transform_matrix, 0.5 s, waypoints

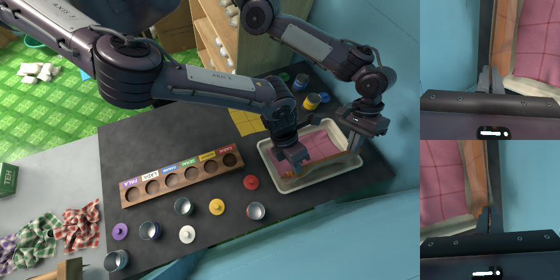R 653 65 114, 59 1 -81, 76 -35 55, 3. L 734 242 113, 44 -34 -83, -77 35 -54, 3. Base. Camera 621 -205 693, -36 23 -91, 68 73 -8
right matrix: 0.277 0.759 0.589 0.653 0.937 -0.349 0.008 0.065 0.212 0.550 -0.808 0.114; gripper: 0.003
left matrix: -0.472 -0.766 0.438 0.734 -0.875 0.347 -0.337 0.242 0.106 -0.542 -0.834 0.113; gripper: 0.003
base: 0.000 0.000 0.000

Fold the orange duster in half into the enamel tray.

right matrix: 0.272 0.749 0.604 0.626 0.941 -0.338 -0.004 0.075 0.201 0.570 -0.797 0.095; gripper: 0.000
left matrix: -0.478 -0.747 0.462 0.707 -0.873 0.342 -0.348 0.255 0.102 -0.569 -0.816 0.097; gripper: 0.000
